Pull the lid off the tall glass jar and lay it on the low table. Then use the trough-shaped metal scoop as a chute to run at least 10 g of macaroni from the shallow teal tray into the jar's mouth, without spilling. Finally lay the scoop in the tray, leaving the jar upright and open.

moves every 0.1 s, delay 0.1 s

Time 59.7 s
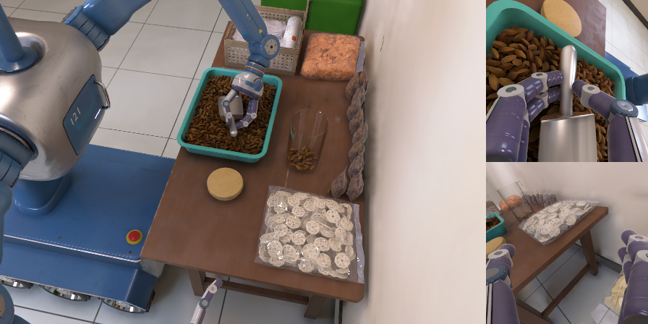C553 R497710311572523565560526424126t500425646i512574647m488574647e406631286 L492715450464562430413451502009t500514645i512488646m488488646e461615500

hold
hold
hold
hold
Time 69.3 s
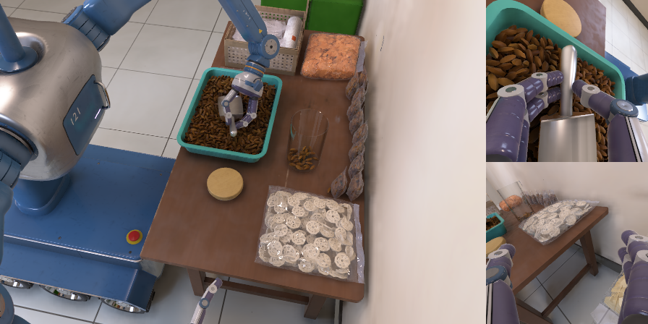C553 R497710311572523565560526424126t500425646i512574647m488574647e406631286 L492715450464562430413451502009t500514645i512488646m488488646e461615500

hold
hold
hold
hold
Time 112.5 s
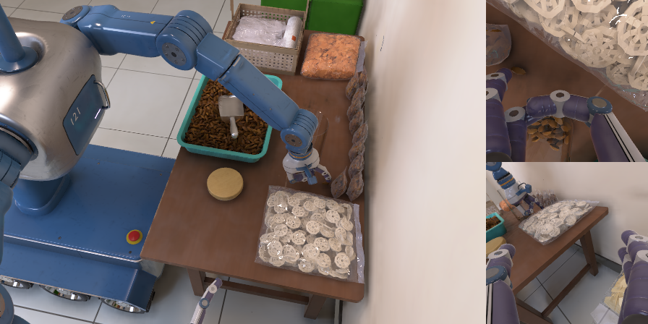C553 R497710311572523565560526424126t500425646i512574647m488574647e406631287 L540729406514599504406514470000t500474605i512426647m488503619e464631432

L498506501499496501500
L495506501500503499500t500498500
L491503501500508498500m500510488
L489500500500512498500m500510488
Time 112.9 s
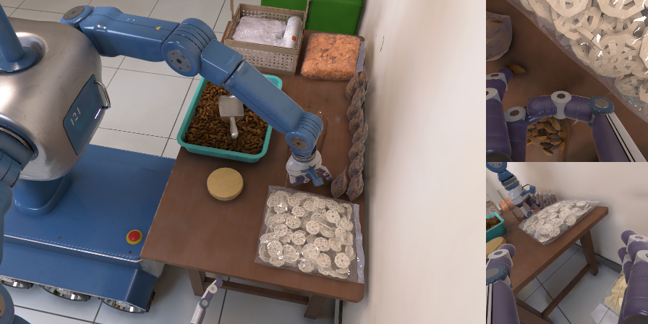C553 R497710311572523565560526424126t500425646i512574647m488574647e406631287 L541732406511599505408512463000t500474605i512426647m488504618e466635433

L489499501500513499500
L489500502500511500500
L489499502500509500500
L490498501500507500500t500498499
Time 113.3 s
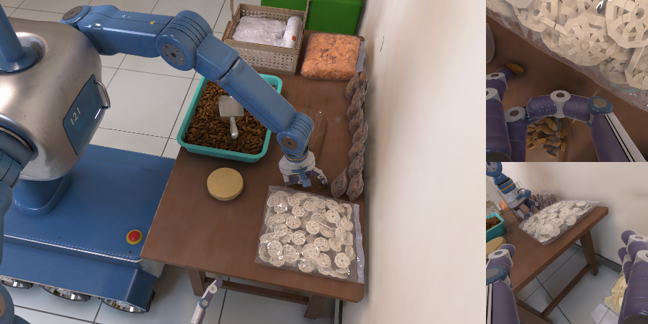C553 R497710311572523565560526424126t500425646i512574647m488574647e406631286 L537733406514599503403514480000t500474605i512426647m488503619e464629431

L491498501500506500500t500498500
L492499501500504500500
Lm500510488
Lm500510488
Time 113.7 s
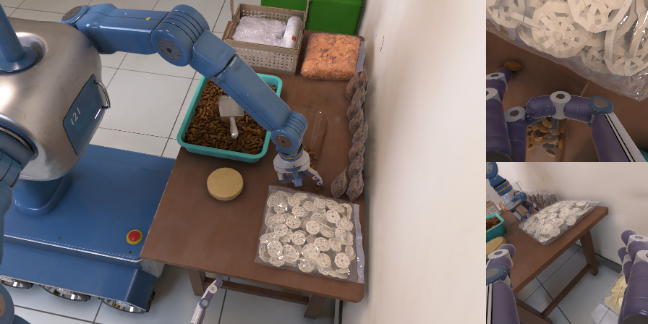C553 R497710311572523565560526424126t500425646i512574647m488574647e406631287 L534733407514599502402514489000t500473605i512426647m488504618e462626431

Lm500510488
hold
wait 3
L500498500500501500500t500499500
L503498500499502501500
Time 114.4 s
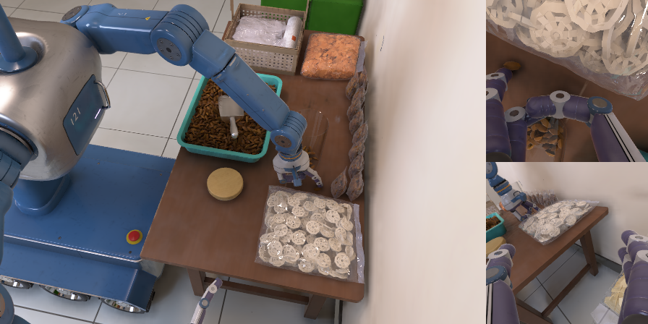C553 R497710311572523565560526424126t500425646i512574647m488574647e406631287 L534733407514599502402514489000t500473605i512426647m488504618e462626431

L505498500499506502500
L505499500500510502500
L502499501500513501500
L499499501500515501500
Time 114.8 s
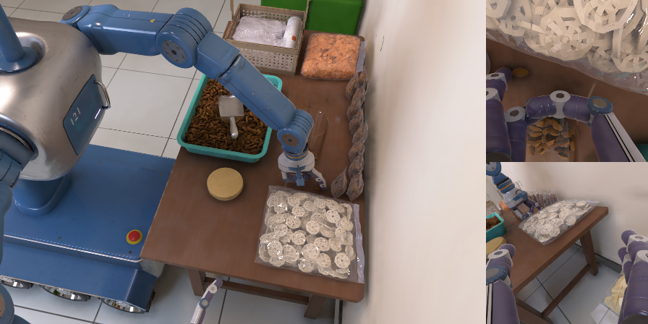C553 R497710311572523565560526424126t500425646i512574647m488574647e406631287 L537732407512599500401512500000t500473605i512426647m488504618e464629432

L494498501500511501500i500501500
L490498502500505501500
L488498502500500501500i500502500
L489498502500498501500
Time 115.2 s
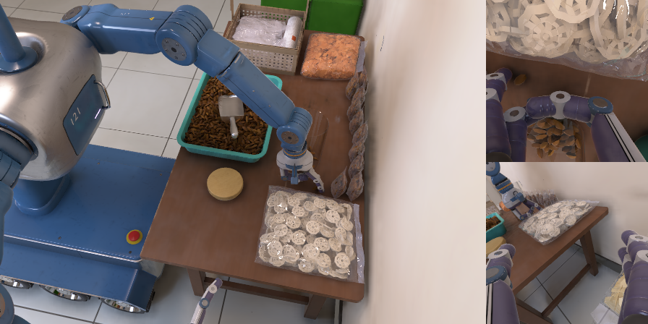C553 R497710311572523565560526424126t500425646i512574647m488574647e406631286 L535732407510599498401510512000t500473605i512426646m488504617e464628433

L489499502500497501500
L489498502500497501500i500499501m500510488
L489498502500497502500i500499501
L489498502500497502500
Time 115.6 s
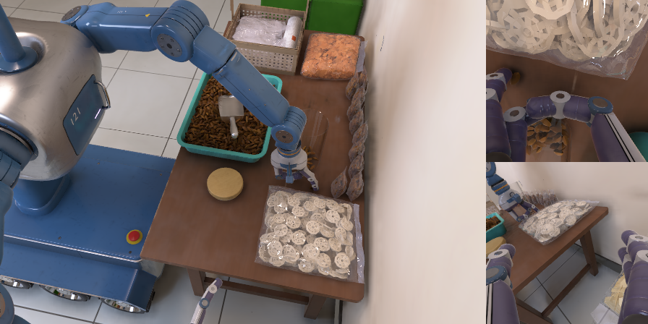C553 R497710311572523565560526424126t500425646i512574647m488574647e406631286 L531732408509600499401509508000t500474605i512425646m488504618e462624432

L491498502500498501500t500499500i500502501m500510488
L493498501500499501500t500499499i500503500
L495499501500499501500
Lt500499500i500501499
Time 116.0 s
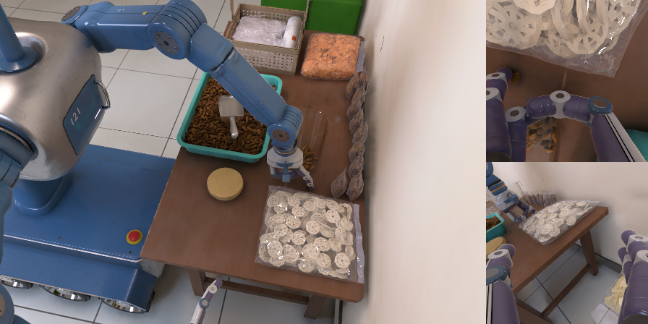C553 R497710311572523565560526424126t500425646i512574647m488574647e406631286 L528732409507600499400507505000t500474605i512426647m488504618e461622432

Li500502499
Li500501500m500510488
Lm500510488
Li500500502
Li500503503
Lt500499499i500505503m500510487
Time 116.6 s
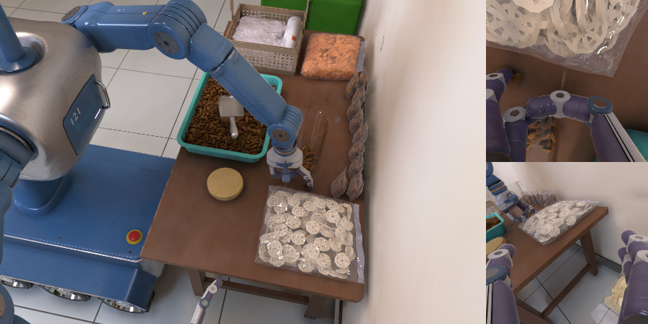C553 R497710311572523565560526424126t500425646i512574647m488574647e406631287 L528732409507600500400507505000t500474605i512427646m488504618e461622432

Li500502502m500510488
Li500501501
Lt500498500i500499499m500510487
Li500495496
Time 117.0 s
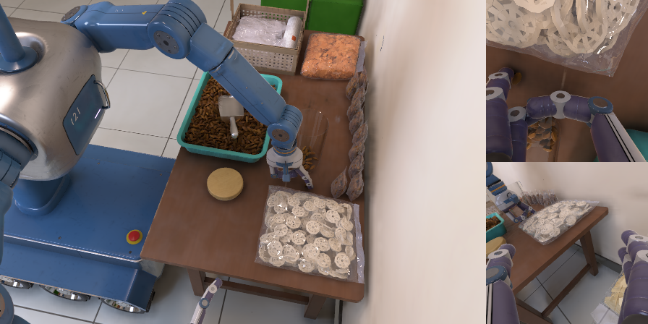C553 R497710311572523565560526424126t500425646i512574647m488574647e406631287 L528731409507600499400507505000t500474605i512427648m488504618e461622431

Li500492495
Li500493495m500510488
Li500498499
Li500503501
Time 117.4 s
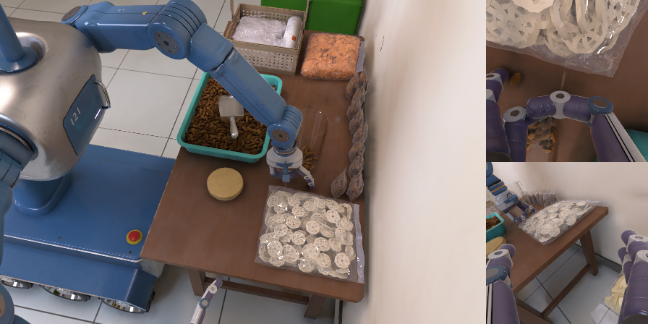C553 R497710311572523565560526424126t500425646i512574647m488574647e406631286 L528732409507600500400507505000t500473605i512421644m488504618e461622432

L499498500500497501500t500499500i500505503
L499498500500494501500t500499499m500510488
L497498502500495501500
L494498504500499501500
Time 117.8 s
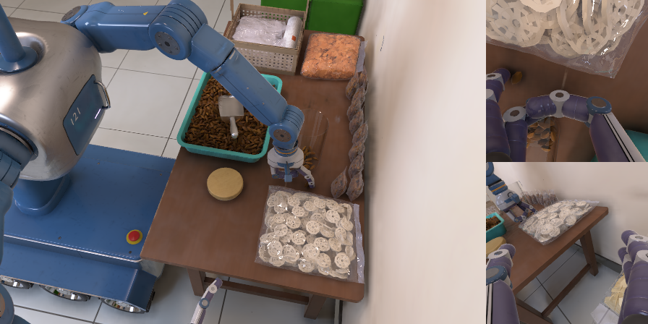C553 R497710311572523565560526424126t500425646i512574647m488574647e406631287 L528731409506600500400506500000t500473605i512425646m488504619e461623432

L492498505500503501500i500502501
L491498504500505501500i500501501
L492498502500505501500i500502501
L493499501500504501500t500499500i500503501
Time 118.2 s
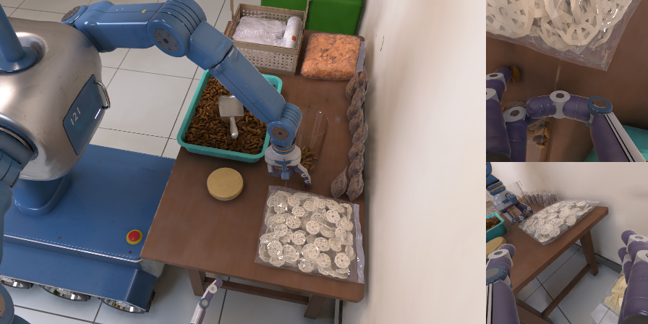C553 R497710311572523565560526424126t500425646i512574647m488574647e406631286 L526731410504600500400504502000t500473605i512425646m488504618e461621432

L495499501500503501500i500503501m500510487
hold
Lt500498501
hold
